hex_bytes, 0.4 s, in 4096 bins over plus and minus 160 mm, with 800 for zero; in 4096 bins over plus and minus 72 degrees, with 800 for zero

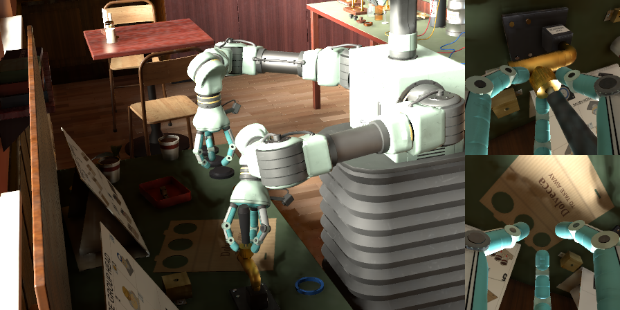R -95 722 1760, 0 100 0, 26 0 -97, 36, tips 0 -26 146, 22 13 147, -22 13 146. L -24 828 1490, -15 87 -48, 70 -25 -67, 35, tips 0 26 146, 22 -13 146, -21 -12 146. Base. Camera 952, -3 37 93, 100 7 0

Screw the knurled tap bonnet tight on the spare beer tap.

800800800800800800BFB80080080080080080080080080080681180A8D17889ACED78006C774E6788E16E89988DF6E4800800800
